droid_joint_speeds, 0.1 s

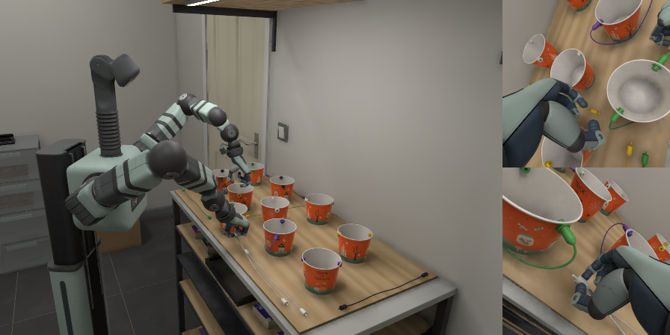R joints 127 20 48 120 27 13 -21, 458 -7 51, -9 16 -98, 88 47 0, 1, tips 14 28 90, 15 47 92, 6 36 57, -8 33 51. L joints 142 42 56 113 66 -22 -20, 444 187 162, -35 -9 -93, -94 5 35, 14, tips 14 -21 91, 14 -58 92, 6 -36 62, -9 -34 55. Torso joints 705. Base. Camera 527 -1122 677, -2 95 -32, 100 3 2

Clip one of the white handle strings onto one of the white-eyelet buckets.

[0.53, 0.10, 0.23, -0.06, 0.23, -0.63, 0.20, 1.00, 0.000, 0.000, 0.000, 0.000, 0.000, 0.000, 0.000, 0.000, 0.000, 0.000, 0.000, 0.000, -0.11, -0.12, 0.33, 0.15, 0.05, 0.53, -0.16, 0.82, 0.000, 0.000, 0.000, 0.000, 0.000, 0.000, 0.000, 0.000, 0.000, 0.000, 0.000, 0.000, 0.004, 0.000, 0.000, 0.00]
